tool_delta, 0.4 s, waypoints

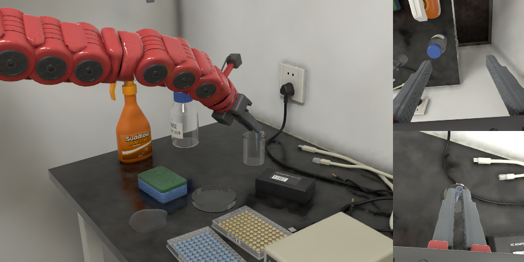R 112 409 1013, 49 67 55, 75 0 -66, 9. L -135 139 1189, 0 100 0, -55 0 84, 80. Camera 501, -1 38 93, 100 4 0

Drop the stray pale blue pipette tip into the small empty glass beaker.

R500500500500500500515
